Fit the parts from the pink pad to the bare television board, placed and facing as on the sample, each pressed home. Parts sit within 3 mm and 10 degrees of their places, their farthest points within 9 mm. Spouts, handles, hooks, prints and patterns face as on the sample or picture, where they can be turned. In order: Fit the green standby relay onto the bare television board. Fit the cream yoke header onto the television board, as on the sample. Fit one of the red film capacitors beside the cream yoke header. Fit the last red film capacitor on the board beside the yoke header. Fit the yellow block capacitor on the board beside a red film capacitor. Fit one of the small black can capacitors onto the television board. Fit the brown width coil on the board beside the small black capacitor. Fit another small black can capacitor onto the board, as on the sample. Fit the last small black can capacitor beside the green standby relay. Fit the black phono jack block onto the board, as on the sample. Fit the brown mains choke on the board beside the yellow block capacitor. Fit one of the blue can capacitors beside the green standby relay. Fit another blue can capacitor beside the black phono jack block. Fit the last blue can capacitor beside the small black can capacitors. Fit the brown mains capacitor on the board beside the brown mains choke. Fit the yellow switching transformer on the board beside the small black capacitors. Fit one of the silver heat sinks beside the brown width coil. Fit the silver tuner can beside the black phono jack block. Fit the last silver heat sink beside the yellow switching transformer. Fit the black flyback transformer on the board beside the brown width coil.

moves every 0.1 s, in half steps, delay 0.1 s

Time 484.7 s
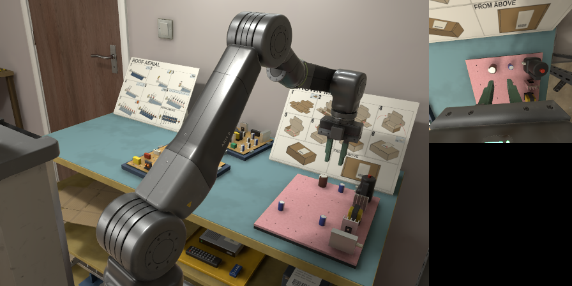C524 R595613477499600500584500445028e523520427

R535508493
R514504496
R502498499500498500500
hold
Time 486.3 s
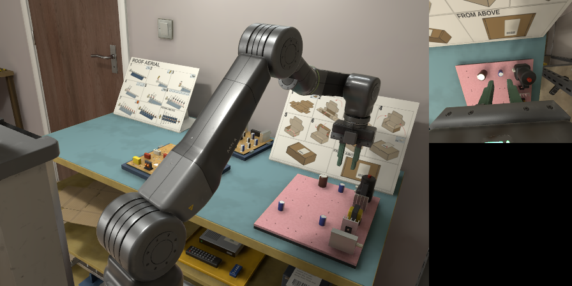C524 R602615476499600500584500446028e529525428

R497550499
R497562499
R499562498501500497500
R499552498
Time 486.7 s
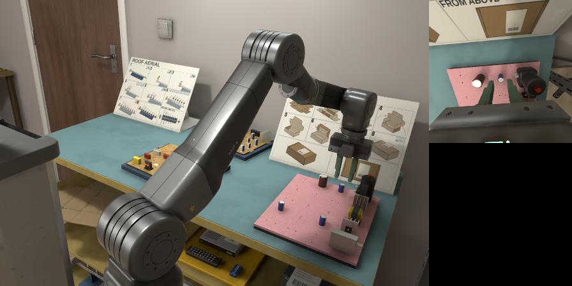C524 R602629476500600500584500446028e531530431

R497536499
R497522499
R497512499
hold
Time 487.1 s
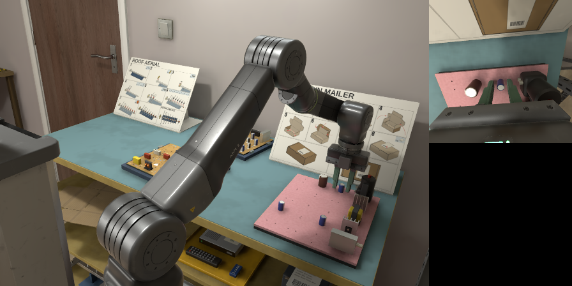C524 R602634476500600500584500446028e533532432

hold
R499498498500500500493
hold
hold
hold
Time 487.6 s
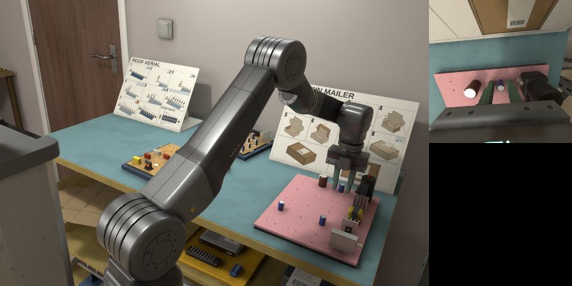C524 R602635476500600500584500446021e533532432

R498498501500500500493
hold
R497498499500500500494
hold
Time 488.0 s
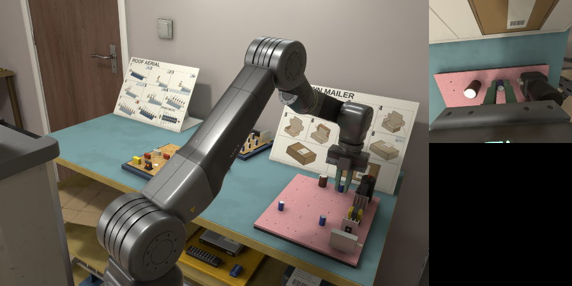C524 R602635476500600500584500446015e533532432

R499498498500500500494
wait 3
R497486499
R496470500502502499500
R487446501502508499500
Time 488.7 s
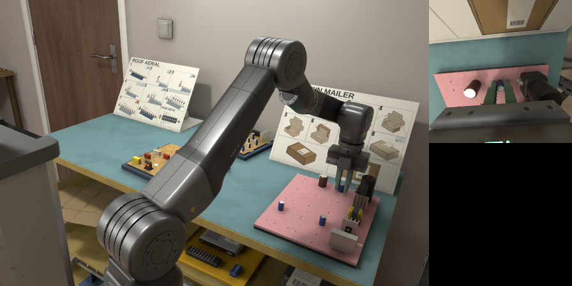C524 R602633476500600500584500446015e532531431

R472432500500516500500
R444442500498524501500
R417466500498532501500
R401486500500536500500
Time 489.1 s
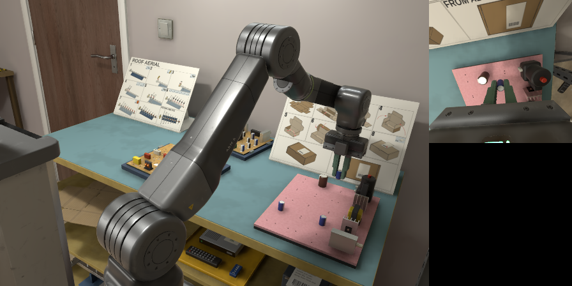C524 R596622476500600500578500437015e526524429

R394494501500538500500
R394498501500538500500
R394498501500538500500
R393498500501538502500
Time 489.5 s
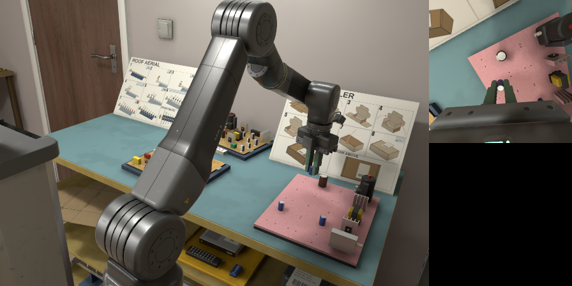C524 R574621477501600500558500418015e513514426

R392498501501538502500
R393498502500538500500
R394498501500538500500
R394498501500536500500
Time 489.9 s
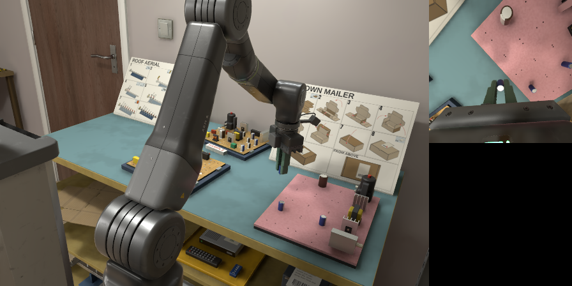C524 R552621477501600500533500405015e501506423

R396498500501536502500
R394498501501538502500
R394500501499538503500
R394500501498538501500
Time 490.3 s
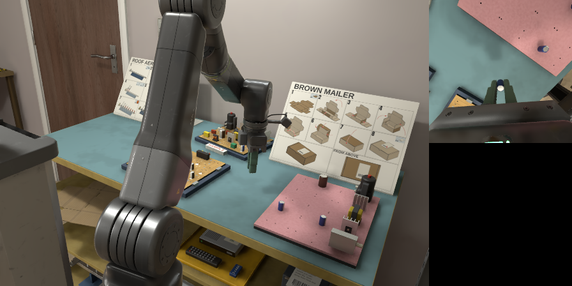C524 R527621478500600500502500400015e486501419

R396498500500538500500
R395498499500538500500
R395500499501538502500
R396504500501538502500
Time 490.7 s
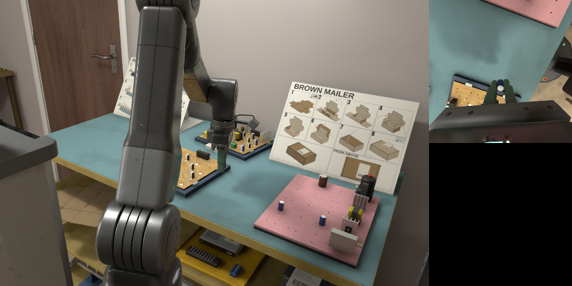C524 R507621478501600499478500402015e479499416

R401508500501538502500
R415512501500538500500
R433514500500536500500
R459510501501528502500
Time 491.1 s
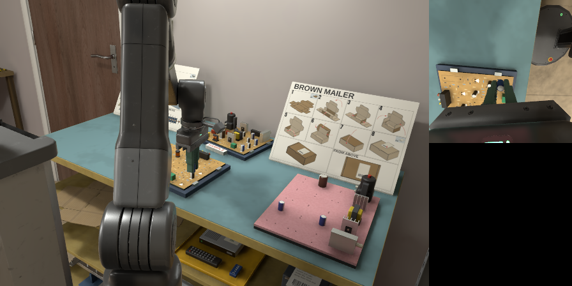C524 R486622478501600500452500412015e470498415

R479506500501518502500
hold
hold
R501498497
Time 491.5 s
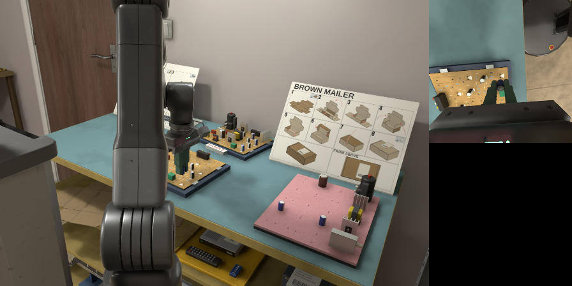C524 R480624479500600500440500420015e468498416

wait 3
R503498498
R505500497
hold
hold
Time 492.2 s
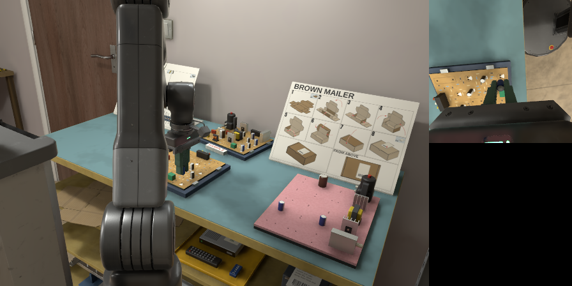C524 R481624478500600500440500420015e468498416

hold
R501506497
R501514497
R501522497
R501526497
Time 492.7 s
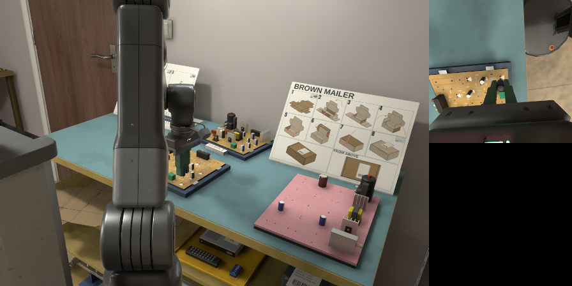C524 R481626478500600500440500420015e468499417

R499522498
R499514498
R500510500
R502512499
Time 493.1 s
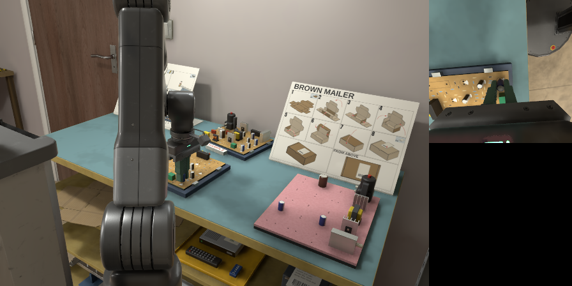C524 R481630478500600500440500420015e468500420

R501516497
R501518497
R501524497
R501528497
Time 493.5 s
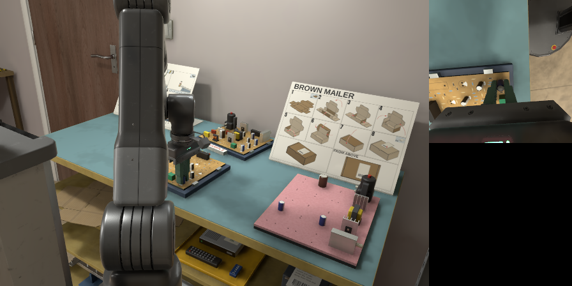C524 R481632478500600500440500420015e468501422

R501530497
hold
R501524497
R501516497
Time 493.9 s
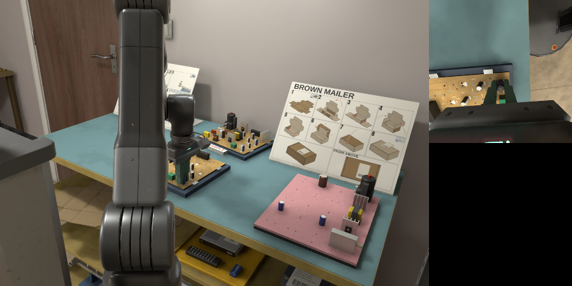C524 R481632478500600500440500420015e468501422

hold
hold
R501506497
R501500497
R501498497
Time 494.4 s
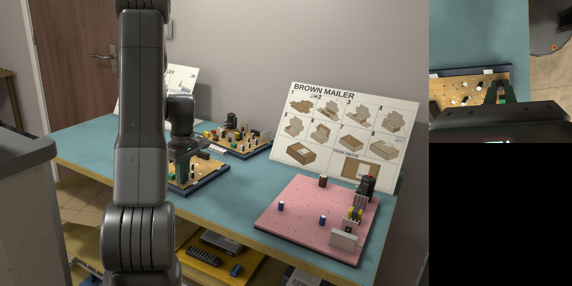C524 R481632478500600500440500420015e468501422

hold
hold
R501498497500500500512
hold
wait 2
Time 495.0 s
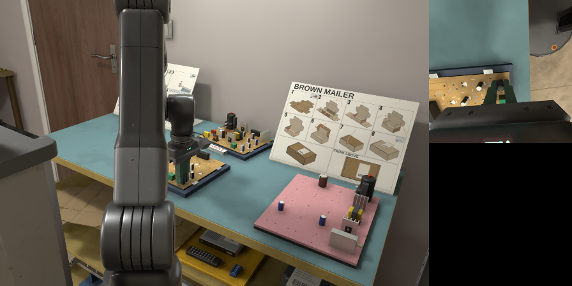C524 R481632478500600500440500420017e468501422

hold
hold
R501492497
R501480497
R506462494500498500500
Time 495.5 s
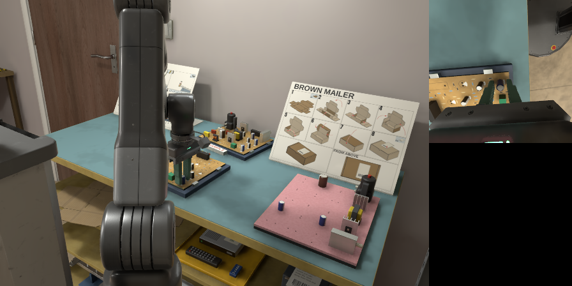C524 R481630478500600500440500420027e468500420

R516444484500492500500
R537444469500484500506
R561464450500476500500
R579486440500472500500
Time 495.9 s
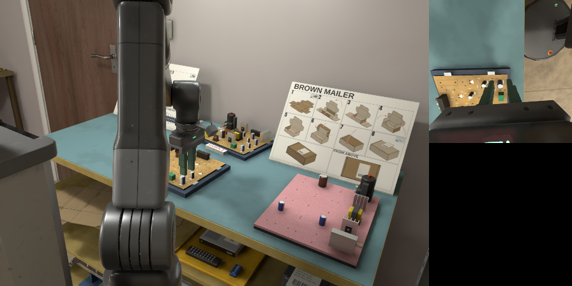C524 R488621472500600500449500414027e471496410

R588496440500470500500
R594500443500468500500
R597500448500468500500
R599500452499468498500
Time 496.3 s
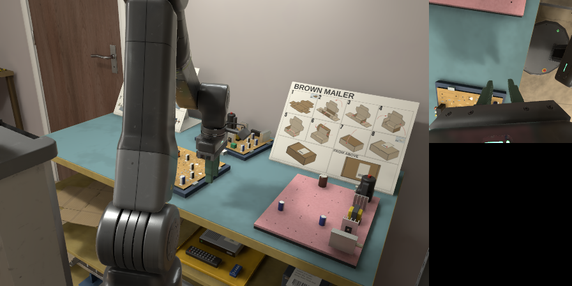C524 R505620461499600500467500406033e476494405

R601500455499468498500
R602500457499468498500
R604500460499468498500
R603500463499468498500
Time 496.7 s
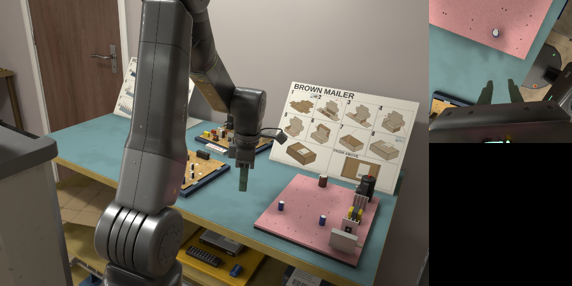C524 R526620452499600500490500400033e484494403

R604500465499468498500
R603500463499470498500
R604500465500470500500
R603504463500468500500
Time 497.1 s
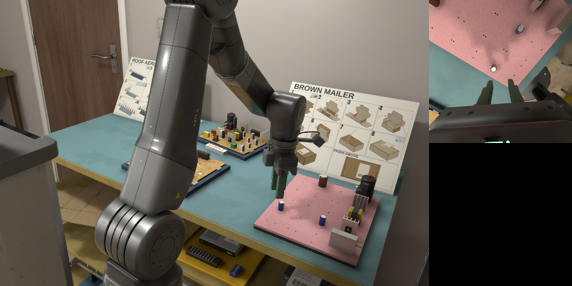C524 R548620444499600500513500401033e494497404

R602508461499468498500
R592512463501468497500
R577514469501470497500
R553512476499476498500
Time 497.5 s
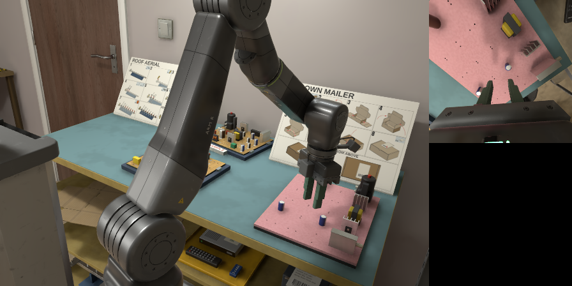C524 R571623436500600500538501408033e510502405

R529506486499484498500
R512502493500490500500
hold
hold
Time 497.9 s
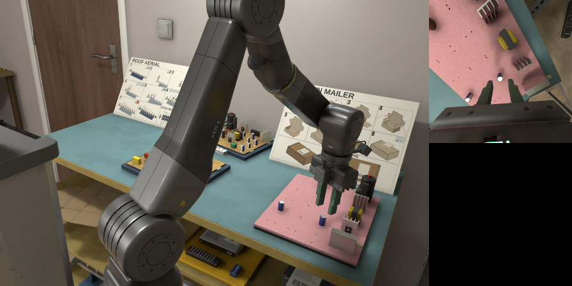C524 R576624434499600500546500411033e513503405

hold
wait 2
R496498500
hold
R496498500
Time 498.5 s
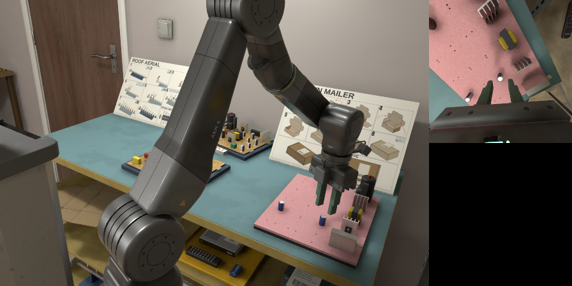C524 R575624434499600500546500411033e513503405

hold
hold
R497504499
R499512498
R499528498
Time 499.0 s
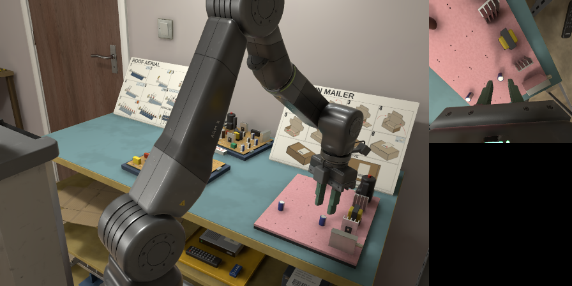C524 R575624434500600500546500411033e513503406

R500540500
R500540500
R498530501
R497520499
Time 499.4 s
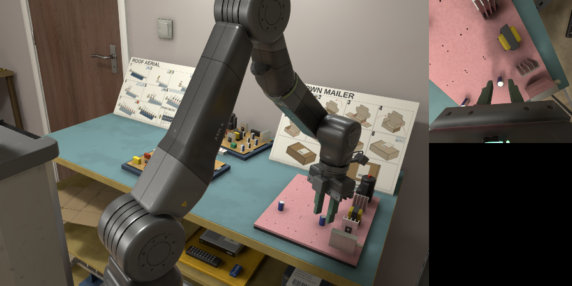C524 R575631434499600500546500411033e516506408

R497510499
R499504498
hold
R499498498499500498493
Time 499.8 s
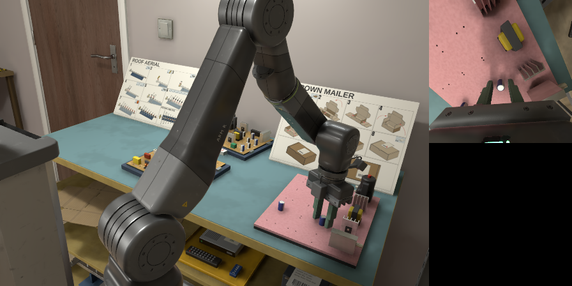C524 R575635435499600500546500411033e518507410

R497498499
hold
hold
R499498498502500499493
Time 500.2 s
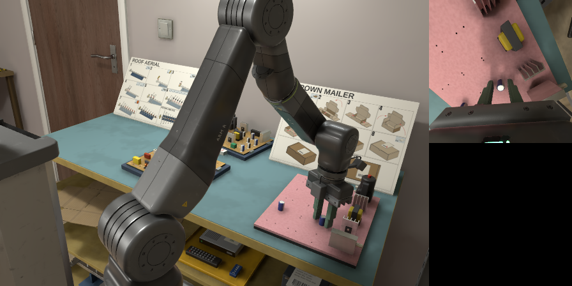C524 R575635435500600499546499411026e518507410

hold
R497498499500500500493
hold
R497498499500500500494
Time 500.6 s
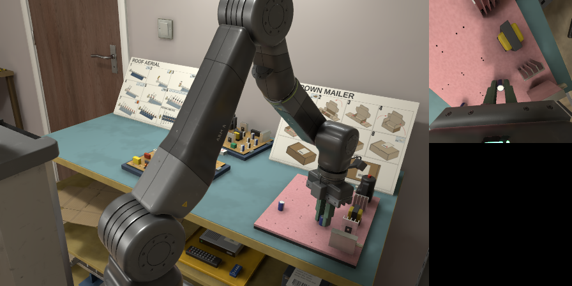C524 R575635434500600500546500411015e518507410

hold
R499500498500500500494
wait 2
R497488499
R497472499500502500500
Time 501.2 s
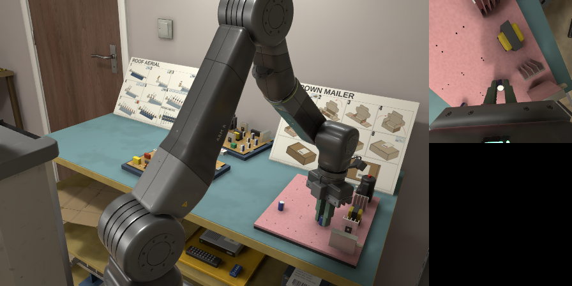C524 R575635434500600500546500411015e518507410

R491446505500508500500
R481430516500516500500
R462440534500524500500
R445462548500532500500
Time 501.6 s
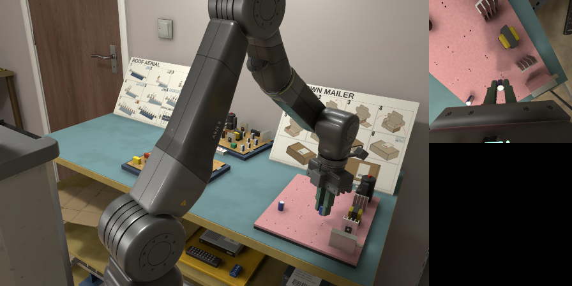C524 R573625436500600500540500409015e512503406

R431484561500536500500
R427494566500538500500
R425500567500538500500
R425498567503538501500
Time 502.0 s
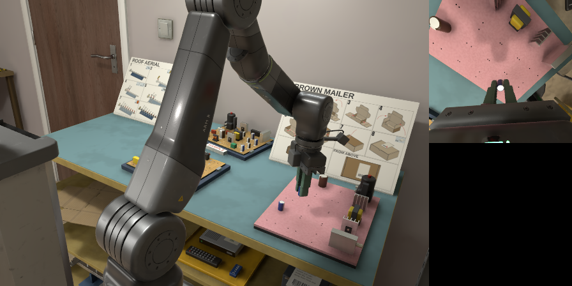C524 R560620448500600499516499401015e503501408

R425498567503538501500
R425498567500538500500
R425500567500538500500
R425500567501538502500
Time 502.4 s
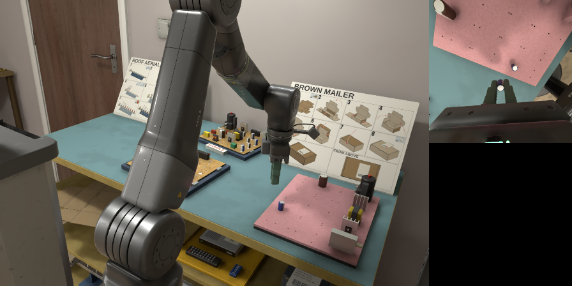C524 R543620464501600499485499401015e494500415

R427498566501538502500
R427498566500538500500
R425498567502538499500
R425498567503538501500
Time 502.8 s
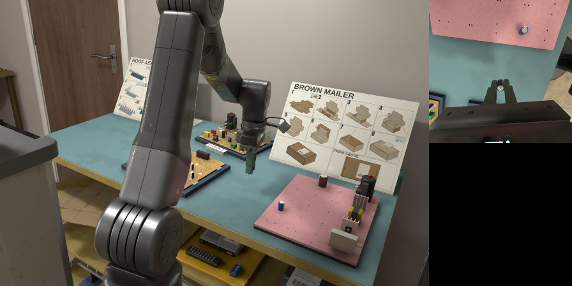C524 R527620479500600499458499409015e487502421

R427500566501538502500
R428500567500538500500
R428498567500538500500
R427500566501538502500
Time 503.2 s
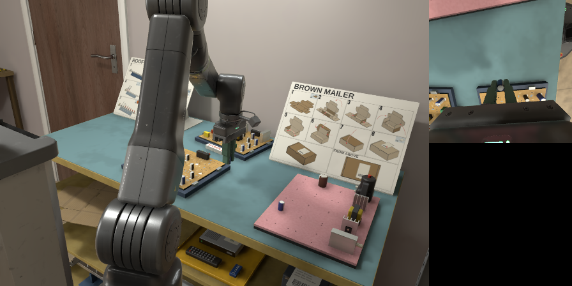C524 R511620494500600499435500424015e481505428

R429504565503536501500
R431508561502536499500
R441510550500538500500
R455512538501536502500
